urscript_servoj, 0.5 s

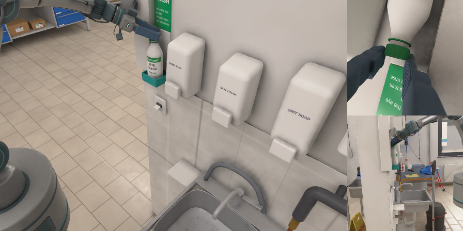R joints -106 24 90 105 -47 -82, 8 719 1524, 53 72 -45, -80 60 0, 33. Torso joints 469. Camera 748 12 1950, -51 57 -64, 73 68 2
servoj([-1.8490, 0.4128, 1.5673, 1.8413, -0.8238, -1.4259])
rq_move(161)
set_torso([0.469])

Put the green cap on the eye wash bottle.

servoj([-1.8494, 0.4122, 1.5715, 1.8390, -0.8235, -1.4222])
rq_move(115)
